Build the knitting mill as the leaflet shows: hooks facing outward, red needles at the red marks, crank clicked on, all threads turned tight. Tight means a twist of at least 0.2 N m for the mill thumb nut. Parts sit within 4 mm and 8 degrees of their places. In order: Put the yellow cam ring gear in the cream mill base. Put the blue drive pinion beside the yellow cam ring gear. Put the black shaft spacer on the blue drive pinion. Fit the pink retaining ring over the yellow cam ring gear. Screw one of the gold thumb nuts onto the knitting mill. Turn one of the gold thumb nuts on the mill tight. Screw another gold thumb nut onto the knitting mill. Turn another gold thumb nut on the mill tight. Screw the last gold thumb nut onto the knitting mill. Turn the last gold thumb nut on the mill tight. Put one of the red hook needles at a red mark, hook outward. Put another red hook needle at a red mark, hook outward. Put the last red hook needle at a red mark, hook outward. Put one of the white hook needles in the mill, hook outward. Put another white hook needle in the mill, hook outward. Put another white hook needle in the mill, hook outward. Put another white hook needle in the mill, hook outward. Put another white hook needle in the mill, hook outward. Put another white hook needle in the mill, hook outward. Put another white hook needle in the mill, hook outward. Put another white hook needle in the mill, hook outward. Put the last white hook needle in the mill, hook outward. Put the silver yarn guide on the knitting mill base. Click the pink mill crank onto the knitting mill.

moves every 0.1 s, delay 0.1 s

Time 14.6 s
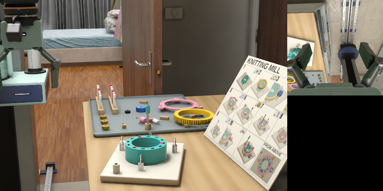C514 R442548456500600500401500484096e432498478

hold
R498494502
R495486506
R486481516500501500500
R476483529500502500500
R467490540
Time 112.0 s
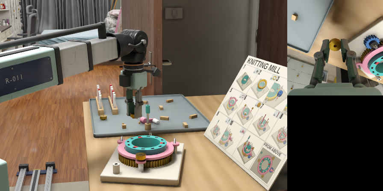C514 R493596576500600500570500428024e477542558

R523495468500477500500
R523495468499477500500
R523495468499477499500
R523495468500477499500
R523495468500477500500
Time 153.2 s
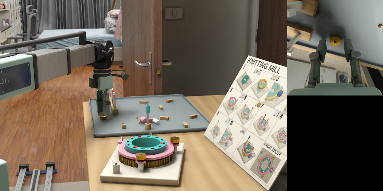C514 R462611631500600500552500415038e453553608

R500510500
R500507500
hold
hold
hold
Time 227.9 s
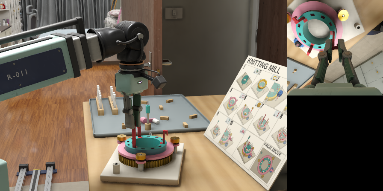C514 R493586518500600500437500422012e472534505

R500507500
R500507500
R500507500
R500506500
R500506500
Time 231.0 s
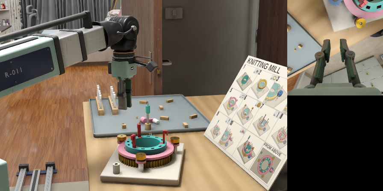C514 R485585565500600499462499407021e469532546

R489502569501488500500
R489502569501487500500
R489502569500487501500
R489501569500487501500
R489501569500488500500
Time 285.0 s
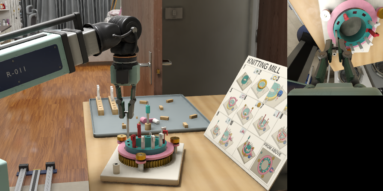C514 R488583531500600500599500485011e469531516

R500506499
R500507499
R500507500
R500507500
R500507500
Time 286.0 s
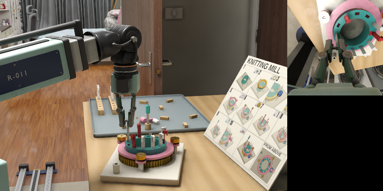C514 R488589531501600500599499485011e468536515

R500506500
R500506500
R500506500
R500507500
R500507500
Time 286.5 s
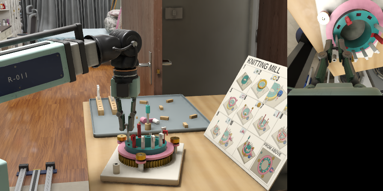C514 R488592531500600500599500485011e468538515

R500507500
R500507500
R500506500500500500510
R500504500500500500509
hold
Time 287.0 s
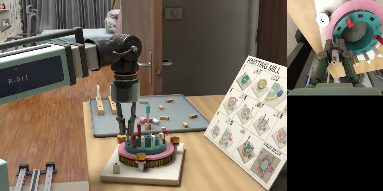C514 R488595531500600500599500485011e468541515

hold
hold
hold
hold
hold
R500489500
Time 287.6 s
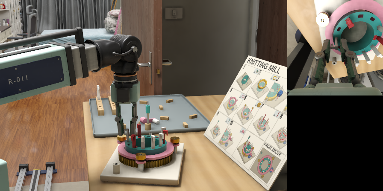C514 R488596531500600500599500485021e468541515

R500478503500501500500
R498469515500504500500
R495470531500508500500
R493479548500512500500
R492490559500514500500
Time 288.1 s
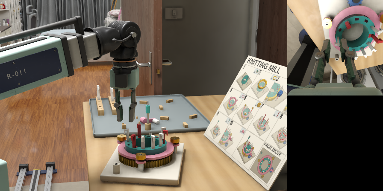C514 R487586537501600500598499479021e468534519

R492498564500516500500
R491501566500516500500
R491502566500516500500
R491502566501516500500
R491502565501516501500
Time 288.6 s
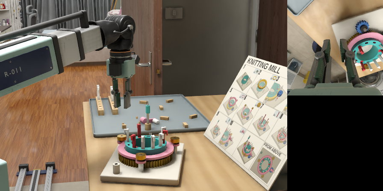C514 R483585565501600499590499457021e467532544

R491502565501516501500
R491502565500516500500
R491501566500517500500
R491501566501517500500
R491501566501516500500
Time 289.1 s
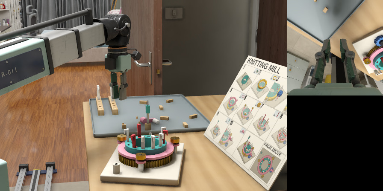C514 R479585594501600499577499436021e466532570

R491502565501516500500
R491502566501516500500
R491502566501516500500
R491501566500516500500
R491501565500516501500
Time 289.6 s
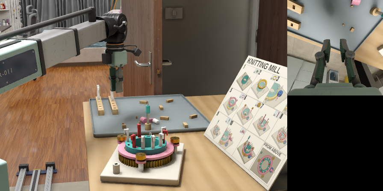C514 R475586622501600500559499419021e464532597

R491501565500516501500
R491502565501516500500
R491502566501516500500
R491502566501516500500
R491502565500516500500
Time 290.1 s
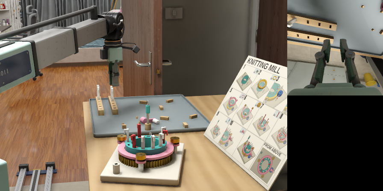C514 R471587651500600499538499407021e462532625

R491505564500517500500
R492509559500516500500
R494517544501512500500
R496522527
R498518512
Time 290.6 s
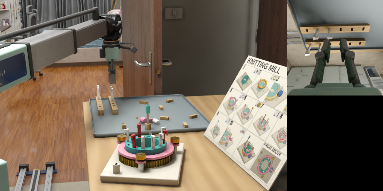C514 R468591675500600499516499401021e460535651

hold
hold
hold
hold
R500507500
R500513500
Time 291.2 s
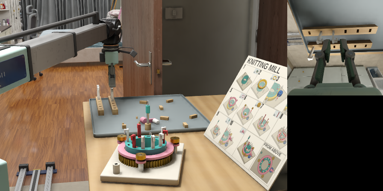C514 R467594677500600500515500401021e459539654

R500516500
R500514500
R500510500
R500507500
R500504500
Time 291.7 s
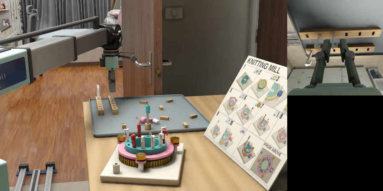C514 R467600677500600500515500401021e459544654

hold
R500501500500500500479
hold
hold
hold
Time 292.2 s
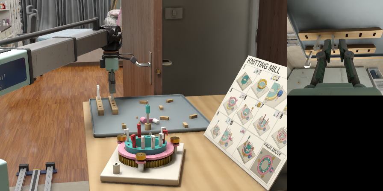C514 R467601677500600500515500401012e459545654

hold
hold
R500488500
R500475499
R500461498
R501456495500499500500
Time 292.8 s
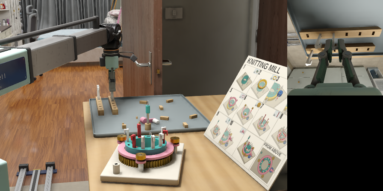C514 R467598677500600500515500401011e459542654

R505462485500494500500
R508471474500487500500
R512483462500481500500
R513490456500478500500
R514494452499477500500
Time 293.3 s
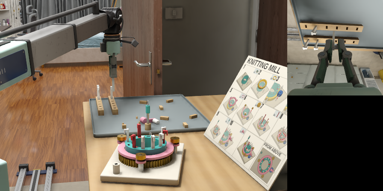C514 R470583670500600500528500404011e461529646

R515496451499476500500
R516497450499476500500
R515498450500476500500
R515497450500476500500
R515497450500476500500
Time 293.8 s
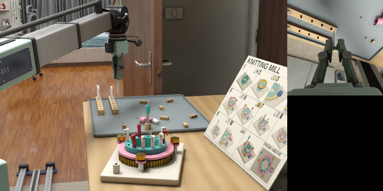C514 R476581648500600500560500420011e466527626

R515497450499476500500
R515497449499476500500
R515497449500476500500
R516497449500476500500
R515497449500475500500
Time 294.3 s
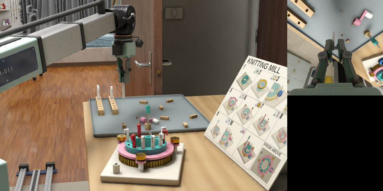C514 R483580626500600500584500446011e471526604

R515497450499475500500
R515497450499476500500
R515497450500476500500
R516497449500476500500
R515497449500476500500
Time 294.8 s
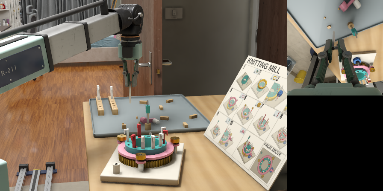C514 R490578604500600500598500480011e476525584

R515497450500476499500
R515497450500476499500
R515497450499475500500
R516498449499476500500
R516498449499476500500
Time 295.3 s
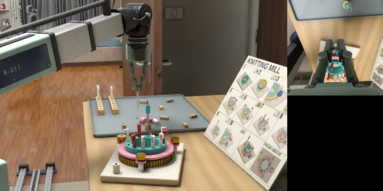C514 R497577582500600500599500517011e481525563

R515497449500476500500
R515497450500475500500
R515497450500475500500
R515497450499476500500
R515498451499476500500
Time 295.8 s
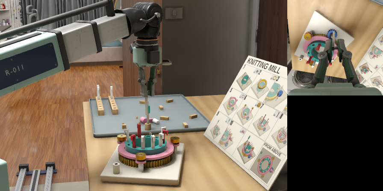C514 R504576560500600501586500552011e486524543

R513501455499477500500
R512506461500478500500
R509515471500485499500
R506522480500492499500
R503518490
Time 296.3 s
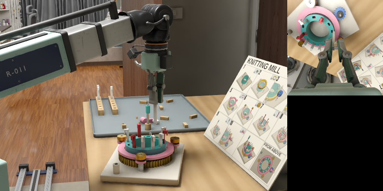C514 R509577542500600500564500576011e490525527

R501510496
hold
hold
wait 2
R500502500
R500504500
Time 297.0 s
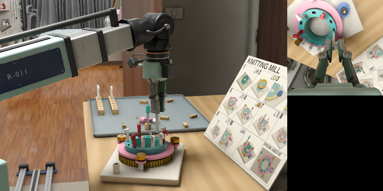C514 R510582539500600500563500578011e490530525

R500505501500500501500
R499505501
R499506501
R499506501500501500500
R500506500
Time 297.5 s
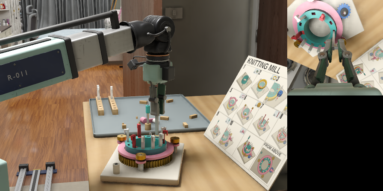C514 R510584539499600500563500578011e490531525

R500506500
R500507500
R500507500
R500507500
R500507500
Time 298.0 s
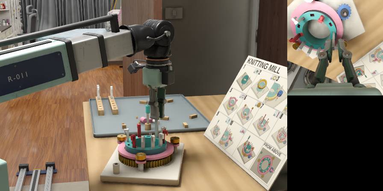C514 R510587539499600500563500577011e490534525

R500507500
R500507500
R500507500
R500507500
R500507500
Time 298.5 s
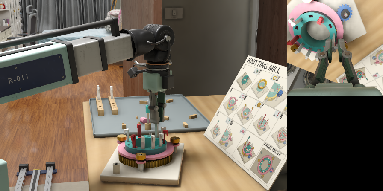C514 R510590539499600500563500577011e490536525

R500507500
R500506500
R500506500
R500506500
R500507500
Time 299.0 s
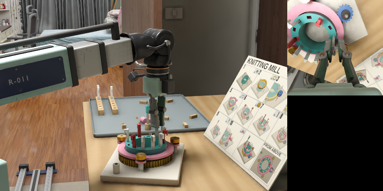C514 R510593539500600500563500577011e490539525

R500507500
R500507500500500500510
R500505500500500500509
hold
hold
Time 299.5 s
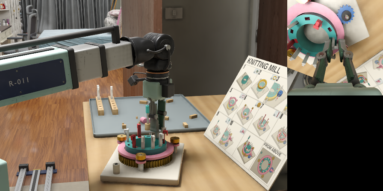C514 R510596539499600500563500577022e490541525

hold
hold
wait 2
R500488500
R499476503500499500500
R495468517500497500500
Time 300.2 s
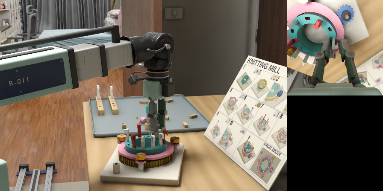C514 R510594539499600500563500577021e490540525

R490468533500495500500
R486478549500492500500
R483489559500490500500
R482498564500489501500
R481501566500489501500
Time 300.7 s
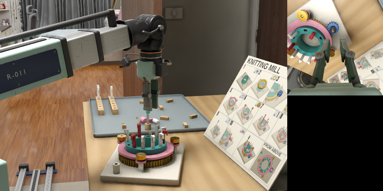C514 R504584557500600500555500583021e487531538

R481502566500489500500
R480502565501490500500
R480502565501490500500
R481501565501489500500
R481501566501489500500
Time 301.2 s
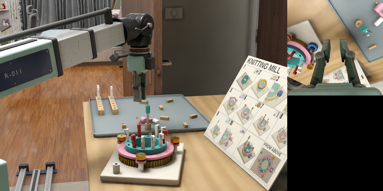C514 R496585585500600499541501591021e481531564

R481501566501489500500
R481501565500489500500
R481502565500489500500
R481502565500489500500
R480502565501490500500
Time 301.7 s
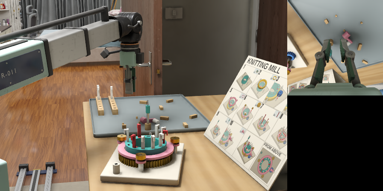C514 R488585614500600499525501597021e475531590

R480501566501490500500
R481501566501490501500
R481501566501489501500
R481502565501489500500
R481501565500489500500
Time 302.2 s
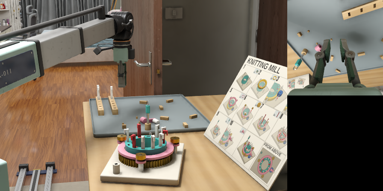C514 R479586642499600500510500600021e470532617

R481501565500489500500
R481501566500489500500
R481503565501489500500
R481506564501489500500
R483510559501489500500
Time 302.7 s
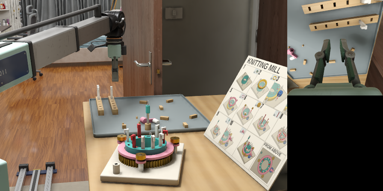C514 R471587671500600500493500600021e463532645

R486518545
R491523528
R496519513
hold
hold
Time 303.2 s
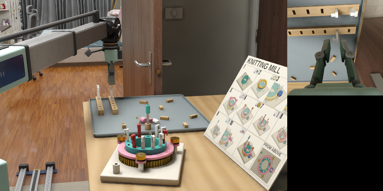C514 R466594686500600500485500599021e458538662

hold
hold
R500507500
R499513501
R499516501
R500514501
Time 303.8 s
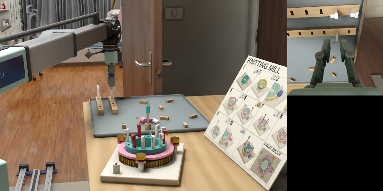C514 R466596686500600500485500599021e458541662

R500510500
R500507501
R500504501
hold
R500501500500500500479
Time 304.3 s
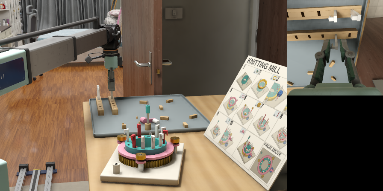C514 R466601687500600501485499599021e458544663

hold
hold
hold
hold
hold
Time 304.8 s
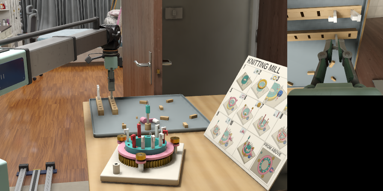C514 R466601687500600501485499599011e458545663

R500488500
R500475499
R500462498
R501457495
R503462486500505500500
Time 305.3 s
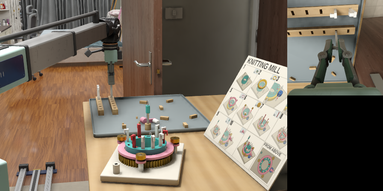C514 R466592686500600501485499599011e458539662

R505471474500511500500
R506482463500518500500
R507490456500521500500
R507494452499523500500
R508496450499524500500
